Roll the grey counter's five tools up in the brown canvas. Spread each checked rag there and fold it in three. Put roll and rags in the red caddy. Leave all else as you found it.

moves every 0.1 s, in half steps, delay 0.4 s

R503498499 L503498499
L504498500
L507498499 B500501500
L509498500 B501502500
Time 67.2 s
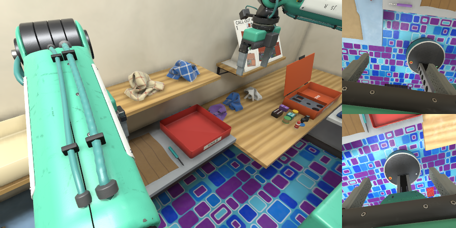C538 R567568397500600499585500553110e656536379 L462577313500600499584501554110e507548236

L509498500 B502503501
L511498501 B502504501
L514498503 B502505501
R505498498 L517496502 B503506501
L519496503 B503506501
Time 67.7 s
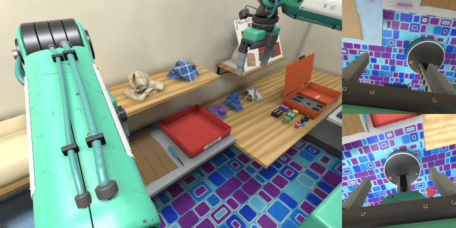C538 R566568397500600499585500553110e655536379 L462577313500600499584501554110e507548236

L520498504 B504507501
L523498503500502500500 B504508501
L522498505 B504509501
L525498504 B505510502
L529496504 B505511502
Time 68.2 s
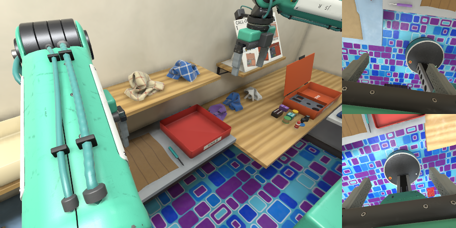C538 R563568396500600499585500553110e652536378 L462577313500600499584501554110e505547235

L528498506 B505511502
L530498507 B506511502
L532496508500502500500 B506512502
L532498508 B506513502
L533498506 B507513502
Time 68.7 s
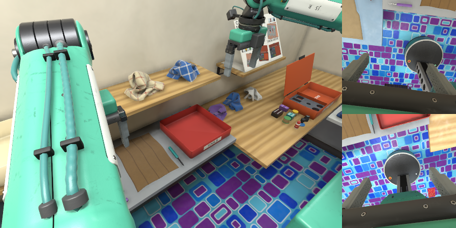C538 R556568395500600499584500554110e646536378 L462577313500600499584501554110e501546233

L533498506 B507514503
L536498510500502500500 B507514503
L537498508e514490503 B507514502
L537498506e517488502 B507515502
L539496507 B507515502
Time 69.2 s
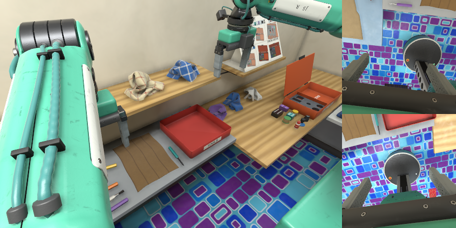C538 R546568394500600499584500555110e635536377 L462577313500600499584501554110e495545230

L537498508 B507515503
L537498508500502500500 B507515503
L537498508 B508515502
L538498509 B508515502
L537498511500502500500 B507515503
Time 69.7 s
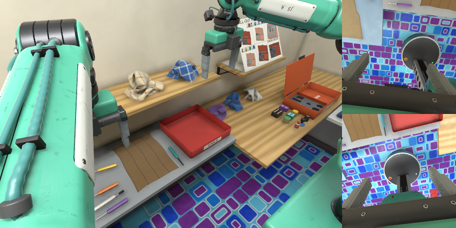C538 R536568392500600499583500555110e625536376 L462577313500600499584501554110e491542228

L537498508 B507515503
L537496506 B507515503
L535498507 B507514502
L535498507e503498504 B507514502
L537498508500502500500e498500504 B507514502
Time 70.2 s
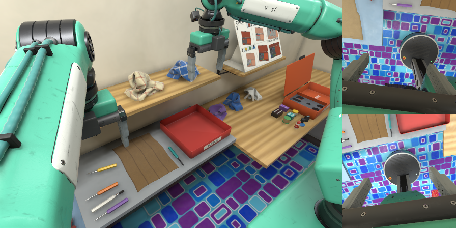C538 R526568390500600499583500556110e615536375 L462577313500600499585501553110e486540226

L532498508e495500504 B506513502
L530498507e497500505 B506512502
L531498505e497500505 B506512502
L531498505e497500505 B506512502
L528498506500502500500e497498505 B505511502
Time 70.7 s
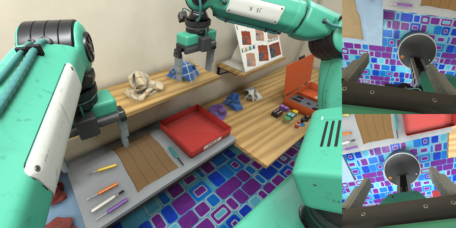C538 R516568388500600499582500557110e606536374 L462577313499600499585501553110e479539224

L526498507e496498507 B505510502
L525498504e496500507 B505509502
L523498503e497500505 B504509502
L520498504e497498505 B504508501
L519498503e497498505 B504507501
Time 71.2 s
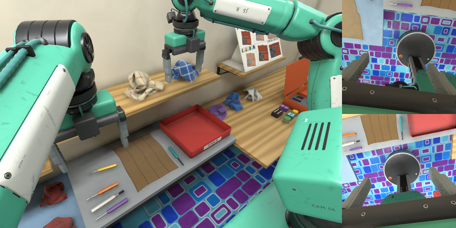C538 R509568387500600499582500558110e600536373 L461577313499600499585501553110e473539223

L519498503e497500505 B503506501
L516498504 B502505501
L515498501501502498500 B502504501
L513498500 B502504501
L509498500500500500500
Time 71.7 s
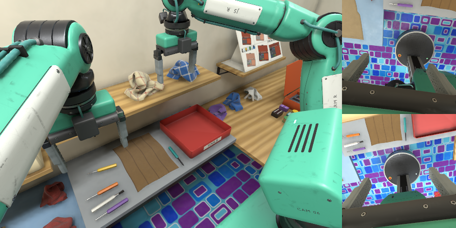C538 R504568386500600499581500558110e594536373 L461577313499600499584501554110e468539223

B501502500
hold
L504498500
hold
hold
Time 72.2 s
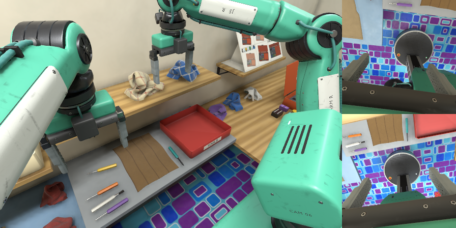C538 R501568385500600499581500558110e591536372 L461577313500600499584500553110e466539222

hold
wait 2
L497500496
L490500493504500500500
L479502489508500497500e492512480
L468506483511500497500e492516473
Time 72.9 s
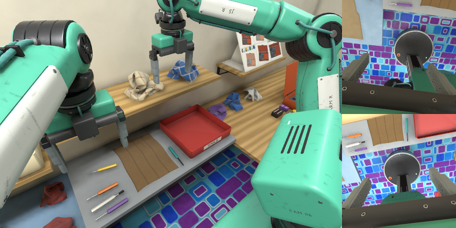C538 R501568385500600499581500558110e591536372 L461577313500600499584500553110e466539222

L459512479513500498500e485524465
L450516474515502497500e479532457
L444522473518504496500e477538454
L439528470520504497500e473546448
L434536470522504496500e470556446
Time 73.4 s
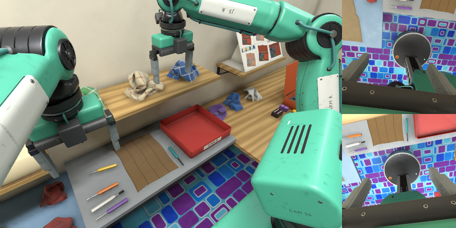C538 R501568385500600499581500558110e591536372 L455578310502600506585495553110e463543215

L433546469523506494500e467564446
L435558473523510494500e465574447
L438568481524512497500e460582452
L443578488526514498500e458590455
L454588498526516498500e454596462
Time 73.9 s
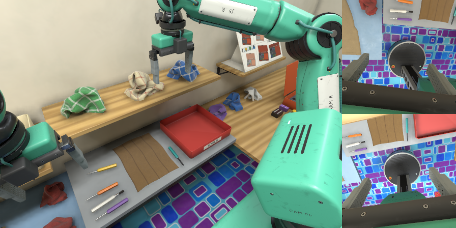C538 R501568385500600499581500558110e591536372 L440586303506597522586483549110e457554203

L464594508526520498500e450602474
L476598519525524500500
L489602526521526500500e449608498
L501602532515526501500e446612512
L514598537510528503500e445608527
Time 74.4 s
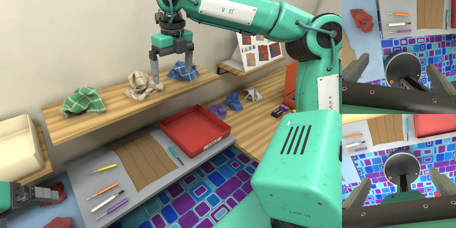C538 R501568385500600499581500558110e591536372 L423606299515588544590469531110e446578190

L524590540504532502500e444600543
L530582541498534504500e443588556
L535574546495536509500e447578567
Re494500499 L540566548493536512500e451566576
L544558550491536513500e451550585
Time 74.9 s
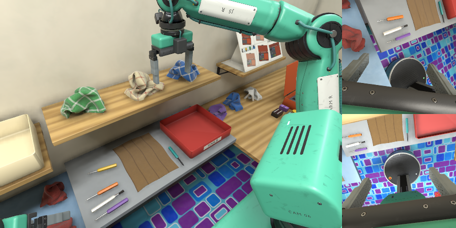C538 R501568385500600499581500558110e591536372 L420635307529579554594465501110e432609190

L544548550491538518500e456536588
L543542547490538519500e461524590
L542536545489536521500e466510590
L538528543491534522500e472500592
L533522540491534525500e477492587
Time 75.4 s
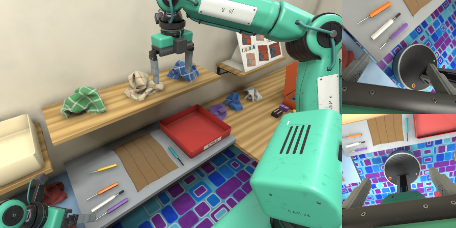C538 R501568385500600499581500558110e591536372 L429655320539584538591472470110e417628209

L529516536491532525500e482484585
L525512529491528525500e487482577
L520508526491526525500e490478567
L516504522492522523500e492474562
L513502518493518521500e497474553
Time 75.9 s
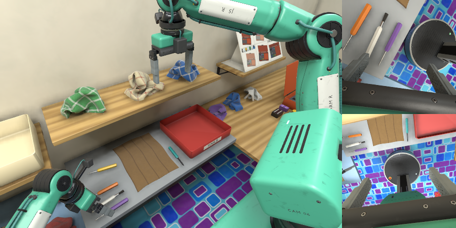C538 R501568385500600499581500558110e591535372 L439665333529594516580485441110e409630234

L508500515495516518500e499480545
L505498512495514513500e501478537
L505498507496510512500
L504496505497506510500
L503496504
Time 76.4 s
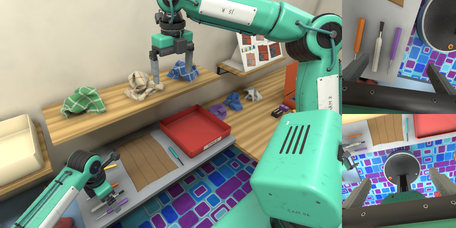C538 R501568385500600499581500558110e591536372 L444668340510599504566496425110e406624252

hold
hold
hold
hold
hold
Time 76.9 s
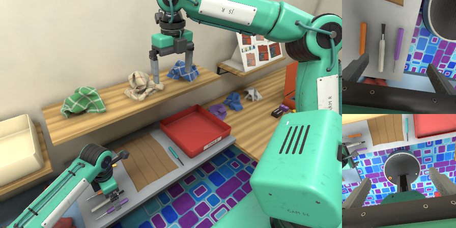C538 R501568385500600499581500558110e591536372 L444667343500600500560500420110e406620258

L505496498
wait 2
L504498500500502500460
L504502500500502500460
L503506499500500500460
L502514501501498503460
L504524502501498503470
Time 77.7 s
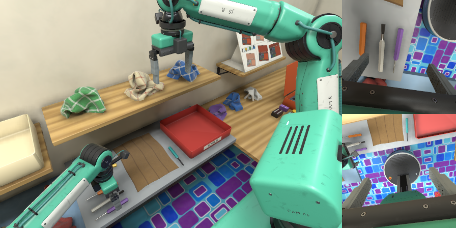C538 R501568385500600499581500558110e591536372 L444667342500600500560500420110e406620258

L504534502
L504540502
L503544504e500512504
L503544504
L504540502
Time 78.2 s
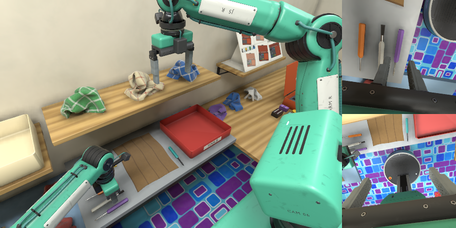C538 R501568385500600499581500558110e591536372 L445672343500600500560500420032e406623258

L504536500
L503530499
L503524499
L502514501
hold
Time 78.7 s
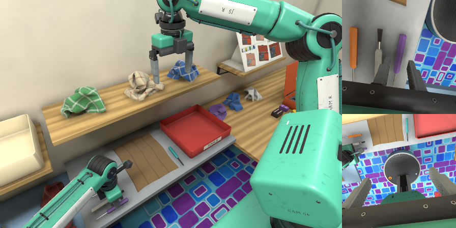C538 R501568385500600499581500558110e591536372 L445683344500600500560500420032e406626259

L503500499
hold
hold
hold
hold
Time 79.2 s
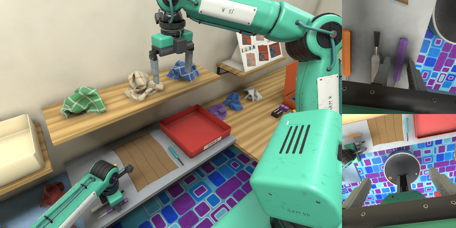C538 R501568385500600499581500558110e591536372 L445689344500600500560500420032e406629259

L502500501
L503504499
L503504499
L503504499
L503504499
L503504499
L502504501
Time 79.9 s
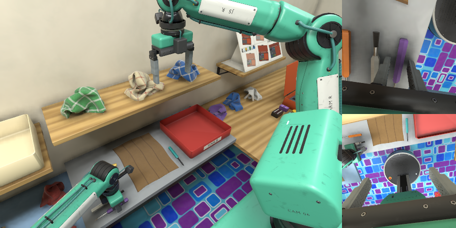C538 R501568385500600499581500558110e591536372 L445690344500600500560500420032e406629259

L503498499
hold
hold
hold
hold
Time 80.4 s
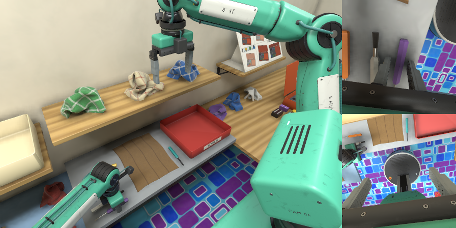C538 R501568385500600499581500558110e591536372 L445691344499600500560501420032e406630259

hold
L502496501500500500488
L502492501500500500475
hold
hold
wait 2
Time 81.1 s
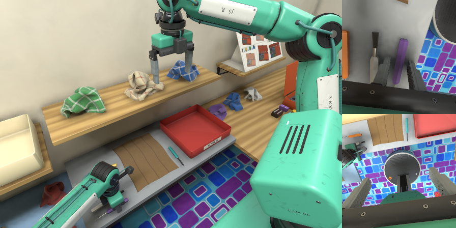C538 R501568385500600499581500558110e591536372 L445691344500600500560500420016e406629259

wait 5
L504494502
L506490506
L513480514
L519472524
L527472535
L533478545
L537486554500502500500
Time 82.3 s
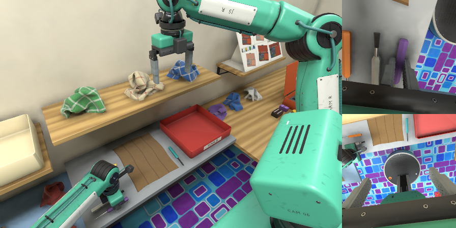C538 R501568385500600499581500558110e591536372 L445689345500600500560500420015e406629261

L542494558
L543498559500502500500
L544498557e522494575
L544498557500502500500
L543496559
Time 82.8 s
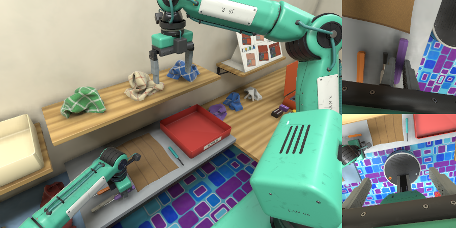C538 R501568385500600499581500558110e591536372 L452684355500600500559500419015e408628274

L542498561502502501500
L542500563502502501500
L537502563
L530504563500502500500
L521506563
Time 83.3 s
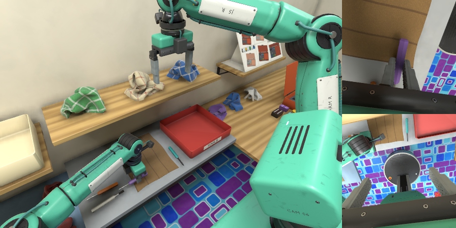C538 R501568385500600499581500558110e591536372 L464684372500600499558499418015e414627294

L514508564
L509510557e533502545
L507512547
L505512530
L501512514
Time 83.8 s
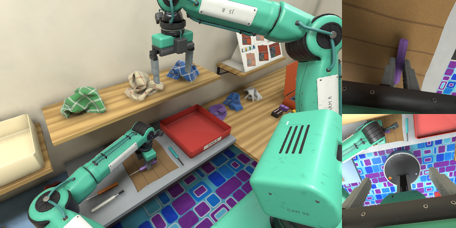C538 R501568385500600499581500558110e591536372 L472685390500600499557499418015e423629311

L500508504
hold
hold
L500498500
hold
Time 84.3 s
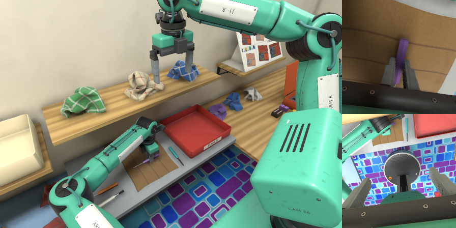C538 R502568385500600499581500558110e591535372 L474689401500600499556499417015e429630320

hold
hold
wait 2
L499498497
hold
hold
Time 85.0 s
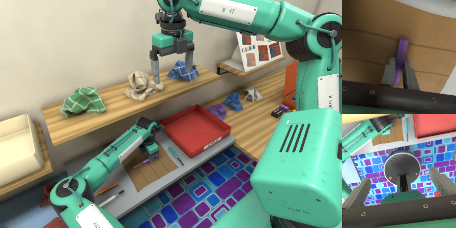C538 R502568385500600499581500558110e591535372 L473689402500600499557500417015e429630320

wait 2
L503500499
L501502498
L501502498
hold
L501500498
L501502498
L501502498
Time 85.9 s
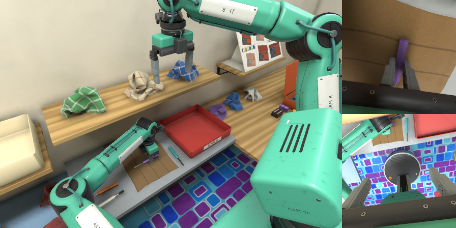C538 R502568385500600499581500558110e591535372 L473690401500600499557500418015e429631320

hold
L501498498
hold
hold
hold
hold
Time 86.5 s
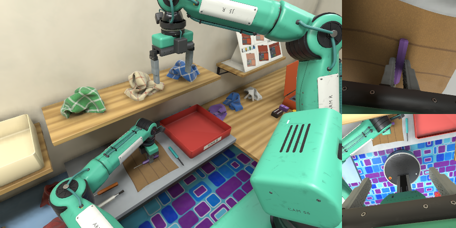C538 R502568385500600499581500558110e591535372 L473690401500600499557500418015e429631319

hold
L503498499500500500511
hold
hold
hold
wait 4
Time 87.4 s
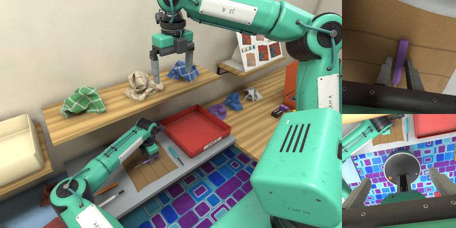C538 R502568385500600499581500558110e591535372 L473690401500600499557500418026e429631320

L499496497
L497494496
L493490492
L487486486502500501506
L477482479
L468482470
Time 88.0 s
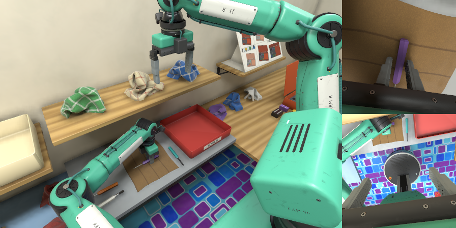C538 R502568385500600499581500558110e591535372 L473690401500600499557500418026e429631319

L459484458
L453486448
L448488443
L447490442e465490438
L446492444
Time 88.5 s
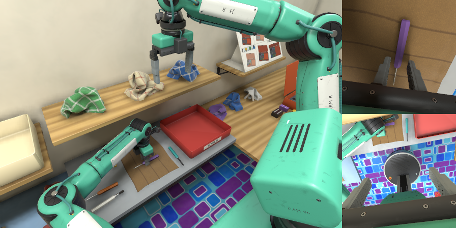C538 R502568385500600499581500558110e591535372 L465686394499600500557501418032e423629311

L444494448
L444496448498502499500
L442496447
L441496449
L444496452502500501500
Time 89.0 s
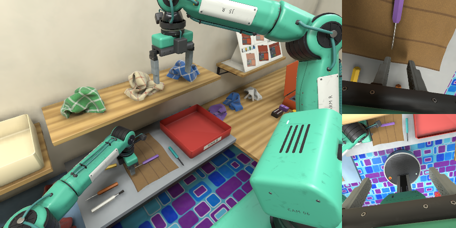C538 R501568385500600499581500558110e591536372 L452684380499600500557501418032e415628297

L454496458e487496448
L466496466500502500500e492492464
L479496480
L489498490
L497498496
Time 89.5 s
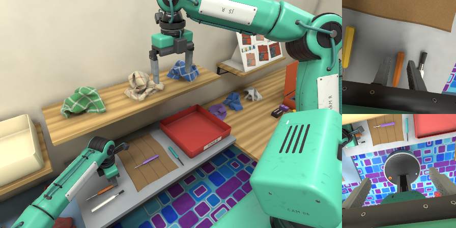C538 R501568385500600499581500558110e591536372 L435683367500600501556501417032e409628279

hold
hold
hold
hold
L504496502
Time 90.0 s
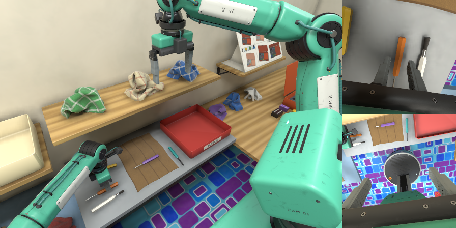C538 R501568385500600499581500558110e591536372 L431683363500600500555500416032e407627272

hold
hold
L503498499
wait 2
L503500499
L503504499
L503510499
L503516499
L502520501500498500500
L502518501
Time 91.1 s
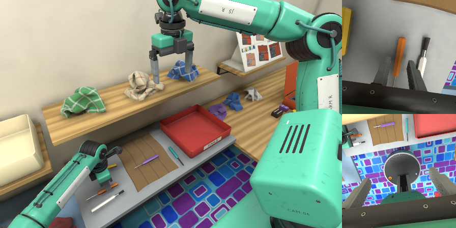C538 R501568385500600499581500558110e591536372 L431684363500600500555500416032e407627272

L503512499
L503506499
hold
hold
hold
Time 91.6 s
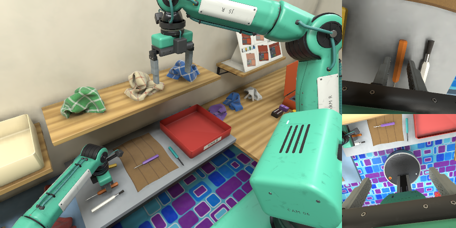C538 R501568385500600499581500558110e591536372 L431689363500600500556500417032e408630272

L503498499500500500475
hold
hold
hold
hold
hold
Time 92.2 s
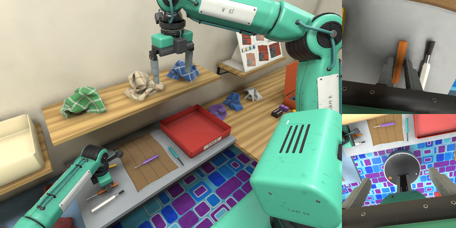C538 R501568385500600499581500558110e591536372 L431689363500600500556500417015e408630272

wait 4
L504494500
L508492502
L517486507
L527480512
L541478521
L552482530
L562490537e515494558
L568496543
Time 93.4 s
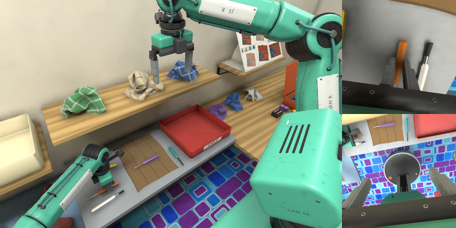C538 R501568385500600499581500558110e591536372 L433687364500600500556500417015e408629275

L571496546498500499500
L568496547
L568498547
L568498547502498501500
L568498547e538498570
